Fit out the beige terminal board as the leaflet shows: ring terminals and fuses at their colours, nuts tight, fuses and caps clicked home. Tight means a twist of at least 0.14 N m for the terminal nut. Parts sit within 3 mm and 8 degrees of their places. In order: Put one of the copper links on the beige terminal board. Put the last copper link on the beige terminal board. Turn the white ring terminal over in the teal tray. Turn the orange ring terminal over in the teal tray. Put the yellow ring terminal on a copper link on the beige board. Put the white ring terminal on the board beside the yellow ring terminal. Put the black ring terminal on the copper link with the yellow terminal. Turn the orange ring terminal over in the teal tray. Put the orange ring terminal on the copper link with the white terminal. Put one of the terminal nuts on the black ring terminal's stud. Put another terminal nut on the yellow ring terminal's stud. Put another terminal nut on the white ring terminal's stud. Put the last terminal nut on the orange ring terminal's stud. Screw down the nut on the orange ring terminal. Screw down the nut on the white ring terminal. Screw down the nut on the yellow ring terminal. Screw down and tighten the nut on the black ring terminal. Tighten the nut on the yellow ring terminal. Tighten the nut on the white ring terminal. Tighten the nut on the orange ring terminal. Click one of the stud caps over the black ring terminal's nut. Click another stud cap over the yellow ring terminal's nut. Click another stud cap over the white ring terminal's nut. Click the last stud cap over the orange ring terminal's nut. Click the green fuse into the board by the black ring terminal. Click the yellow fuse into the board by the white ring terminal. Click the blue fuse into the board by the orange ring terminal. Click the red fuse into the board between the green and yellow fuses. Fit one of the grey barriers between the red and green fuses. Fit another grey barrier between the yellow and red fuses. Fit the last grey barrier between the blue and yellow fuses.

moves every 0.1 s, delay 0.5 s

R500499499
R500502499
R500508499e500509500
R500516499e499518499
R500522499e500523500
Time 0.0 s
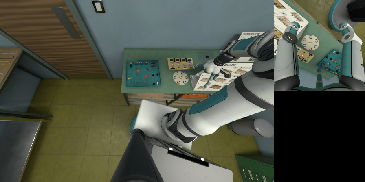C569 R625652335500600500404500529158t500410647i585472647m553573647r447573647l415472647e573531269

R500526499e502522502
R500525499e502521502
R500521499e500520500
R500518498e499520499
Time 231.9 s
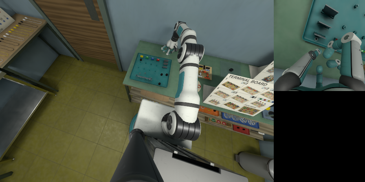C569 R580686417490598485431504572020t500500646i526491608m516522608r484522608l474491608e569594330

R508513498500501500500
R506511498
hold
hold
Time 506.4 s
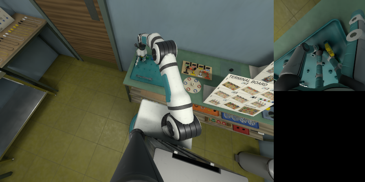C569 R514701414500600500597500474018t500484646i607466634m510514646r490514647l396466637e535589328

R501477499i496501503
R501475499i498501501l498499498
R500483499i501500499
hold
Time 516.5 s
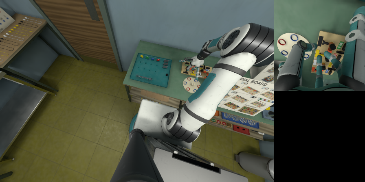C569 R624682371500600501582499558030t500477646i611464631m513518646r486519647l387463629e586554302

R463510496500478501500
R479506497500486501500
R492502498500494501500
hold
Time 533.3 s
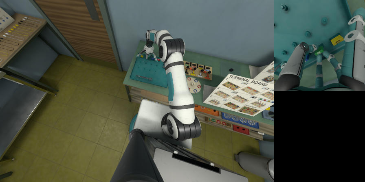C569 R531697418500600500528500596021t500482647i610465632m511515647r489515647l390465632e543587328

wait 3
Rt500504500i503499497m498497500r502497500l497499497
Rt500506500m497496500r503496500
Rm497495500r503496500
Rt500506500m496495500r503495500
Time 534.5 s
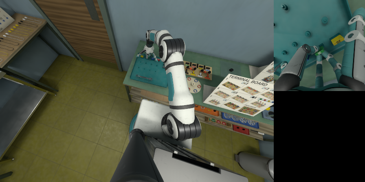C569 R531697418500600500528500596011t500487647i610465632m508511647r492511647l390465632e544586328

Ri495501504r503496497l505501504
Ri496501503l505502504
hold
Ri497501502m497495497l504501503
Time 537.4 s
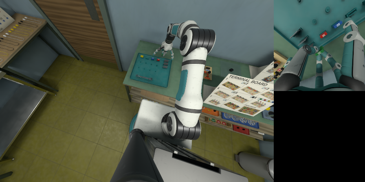C569 R572681411499600500529500596008t500488647i594470643m507509647r493510647l407469643e563570321

R560506489
R558509489500501500500
R550511490
R537509493
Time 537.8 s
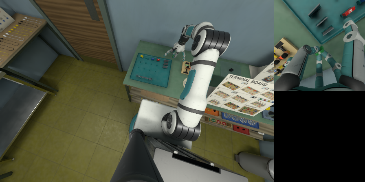C569 R598681407498600500530500595008t500488647i594470643m507509647r493510647l407469643e575571319

R522505495
R509501497
hold
hold
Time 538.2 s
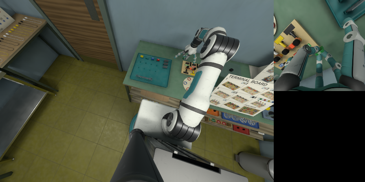C569 R624684402498600501532500595008t500488647i594470643m507509647r493510647l407469643e587576318

hold
R500499500
R499499500
hold
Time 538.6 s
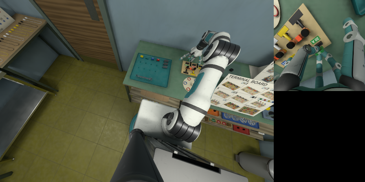C569 R635687400498600500532500595008t500488647i594470643m507509647r493510647l407469643e592581318

hold
R500499499
hold
R500500499
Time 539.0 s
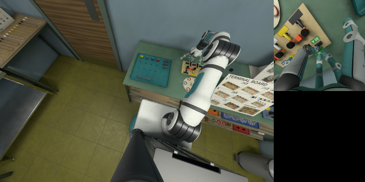C569 R635687400499600501532500595008t500488647i594470643m507509647r493510647l407469643e592581318

R501504498501501499500
R502508498
R501508498501501499500
R500506498
R500503498
R500502499m497495497r501495498
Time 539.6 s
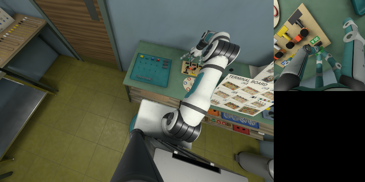C569 R635687400499600501532500595008t500488647i594470643m507509647r493510647l407469643e592581318

R500502499
R500502499
hold
hold
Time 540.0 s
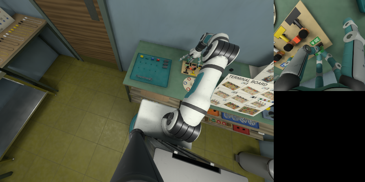C569 R635691400500600502533498594008t500488647i594470643m507509647r493510647l407469643e593582318

hold
Rt500514492i502499499m494489492r506490493l497499499
R499501499t500523485m488482486r511483487
R499504499t500530476i499500500m484477479r515477480l500501500
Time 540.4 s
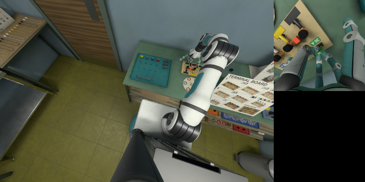C569 R635691400500600502533498594007t500488647i594470643m507509647r492509647l407469643e593582318

R499506499t500530477i497501502l503501501
R499508499t500529477i496501502l503501502
R499510499t500528478i496501502m486477480l504501502
R499511499
R499512499
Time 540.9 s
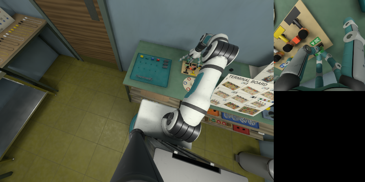C569 R635692400500600502533498594006t500489647i595469642m506508646r493509646l404469642e593582318

hold
hold
Ri499500501m485478481r516478481l501500500
hold
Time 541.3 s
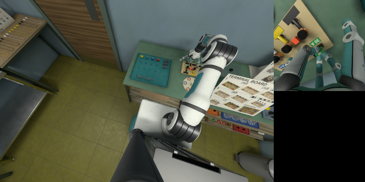C569 R635693401500600502533498594004t500490646i592470644m506508646r494509646l407470644e593584319

hold
R498505499
R498502499
R498499499
R498497499
hold
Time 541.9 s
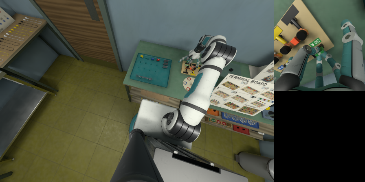C569 R636694401500600502533498594004t500490646i590471645m505508646r494509646l411471645e593585320

hold
Rt500516490m492488491r508488491
Rt500499500m500499500r500499500
Rm500501500r500501500
hold
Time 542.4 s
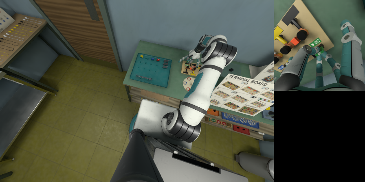C569 R635694400500600502533498594005t500490646i589471645m505508646r494509646l411471645e593584319

Rt500500499m500500499r500500499
Ri502500499m501501499r500500499l498500499
Rt500496499m503503499r498503499
Rr498503499
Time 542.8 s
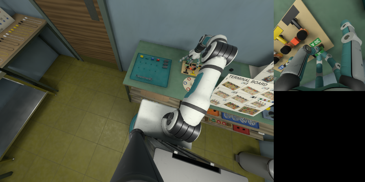C569 R635694400500600502533498594008t500488647i589471645m506509647r493510647l411471645e593584319

Rm502502500
Rt500498501i510496494l491497495
Ri513495492m501501501r500501501l485495491
Ri516495489
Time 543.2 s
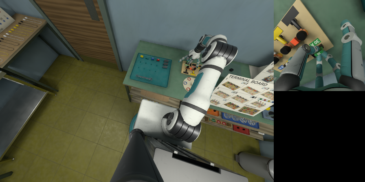C569 R635694400500600502533498594011t500487646i590471645m507511646r492511647l410471644e593584319

Ri511497492l490496493
Ri509497492l492497494
Rm501500500l493498494
R498493500t500499500m501501500r499500500
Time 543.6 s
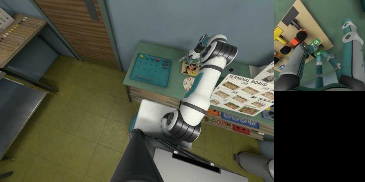C569 R635694400500600502533498594017t500483646i596469642m509513646r490514646l405469642e593584319

R495483500i502499498m501501500
R481480503
R459488506i501500499l499499499
R443496509499499500500
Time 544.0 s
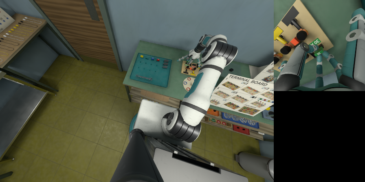C569 R635694400500600502533498594019t500483647i610464632m510514647r490515647l391464632e593584319

R438498510
R438497510500499500500
R437496510
R437497510500499501500
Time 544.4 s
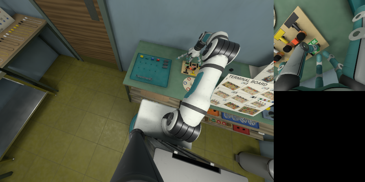C569 R629688401500600502533498594020t500482647i612463629m511515647r489514647l388464630e590580318

R438497510500498501500
R438498510
R437497510500499500500
R437497510
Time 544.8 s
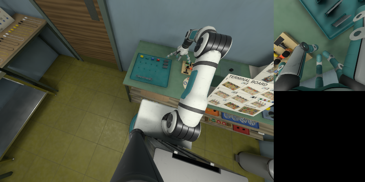C569 R603687406501600501532498595020t500482647i613463629m511515647r489514647l387463629e579574320

R438497510500499501500
R439497510500498501500
R438497510
R439498510
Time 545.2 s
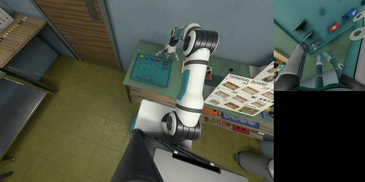C569 R575686411500600501530499595020t500482647i613463629m511515647r489514647l387463629e566572322

R440497510500499501500
R449497508
R463498505500499500500
R478498502
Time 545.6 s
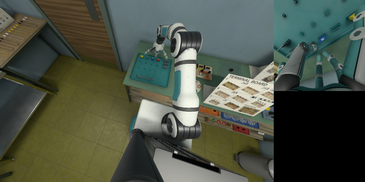C569 R548686416501600501528499596020t500482647i613463629m511515647r489514647l387463629e553575324

R491498500
hold
R502499499
hold
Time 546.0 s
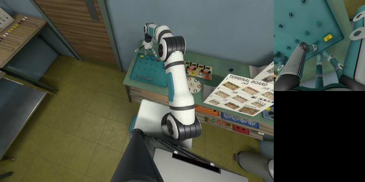C569 R525685420500600500527500596020t500482647i613463629m511515647r489514647l387463629e542582326

R498504500
R493513501500500501500
R491520502
R492522502
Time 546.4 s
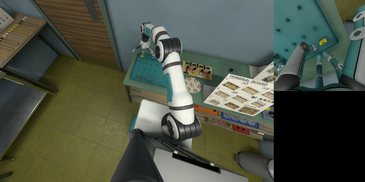C569 R521685421501600500527499596020t500482647i613463629m511515647r489514647l387463629e539585327

R494519501
R497513499
R500507499
hold
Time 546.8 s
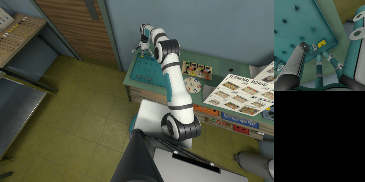C569 R519689422500600500527500596020t500482647i613463629m511515647r489514647l387463629e538588328

hold
hold
hold
hold
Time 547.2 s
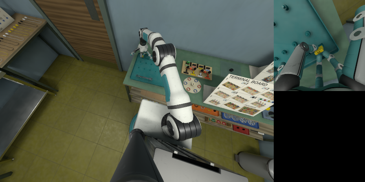C569 R517696422500600500527500596020t500482647i613463629m511515647r489514647l387463629e537595329

R501499498
hold
R501498498
R501498498
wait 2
Rt500503500m498497500r502497500
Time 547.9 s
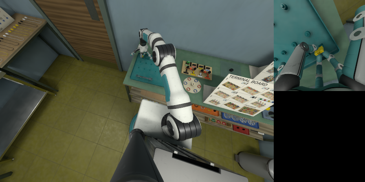C569 R517697422500600500527500596020t500482647i613463629m511515647r489514647l387463629e537595330

Rt500505500m497496500r503496500
Rt500505500m497496500r503496500
Rt500505500m497495500r504496500
Rt500505500m497495500r504496500
Rt500501500m497495500r504495500
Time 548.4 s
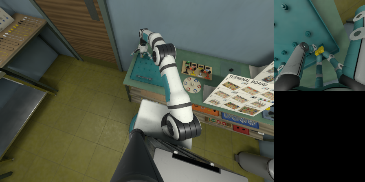C569 R517697422500600500527500596020t500482647i613463629m511515647r489514647l387463629e537595330

Rt500503498i500500501m498497498r502497498l500501501
Rt500506496i497501503m496495496r503495496l504502503
Rt500507496i494502505m496497496r503496496l506502505
Rt500508497i494502505m496495497r504495497l506502505
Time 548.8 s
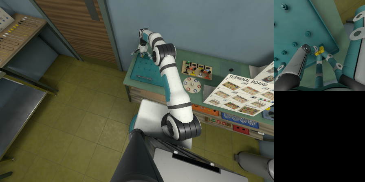C569 R517697422500600500527500596010t500487647i613463629m508511647r492511647l387463629e537595330

Ri494502505l506502505
Rt500507497i494502505l506502505
Ri494502505m496494496l506502504
R501497499i494502504l506502504
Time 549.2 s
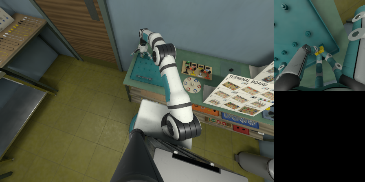C569 R517697422500600500527500596007t500488647i611464630m507509647r493509647l390464631e537595330

R501492499i494502504l506502504
R501486499i495502503l506502503
R500482498i495502503l506502503
R500480498
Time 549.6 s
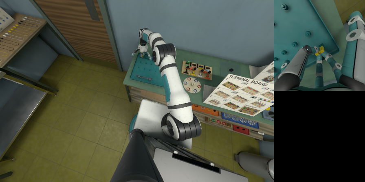C569 R517697422500600500527500596007t500489647i604466636m507510648r493509648l397466637e537595330

R501479498
R501484499
R501492499
hold
